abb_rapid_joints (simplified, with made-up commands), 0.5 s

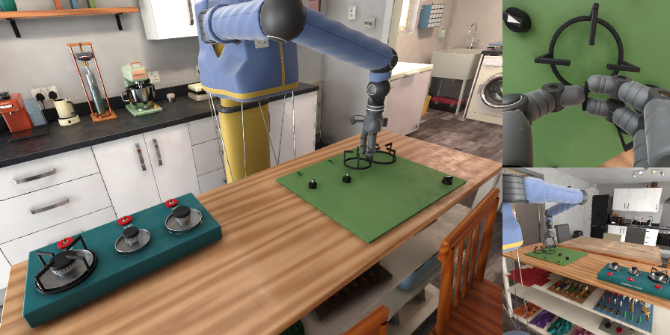R joints 93 12 -111 101 -69 0 46, 676 79 79, -2 0 -100, -67 74 1, 0, tips 0 -12 158, 15 10 160, -15 9 159. Torso joints 830. Base. Camera 1282 -838 584, -76 46 -47, 55 83 -7
MoveAbsJ [93.2,11.7,-111.3,100.5,-69.4,0.2,45.8], v10, fine, tool0;
g_MoveTo 0.0;
Set_thumb [0.0,-12.0,157.7];
Set_index [15.2,10.1,159.5];
Set_middle [-15.2,8.7,159.4];
Set_torso [829.7];
Set_base [0.0,0.0,0.0];

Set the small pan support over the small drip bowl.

MoveAbsJ [101.1,19.6,-112.0,107.3,-69.7,8.6,44.2], v300, fine, tool0;
Set_thumb [0.0,1.0,149.4];
Set_index [15.2,-0.2,153.1];
Set_middle [-15.2,-3.0,153.5];
Set_torso [830.7];
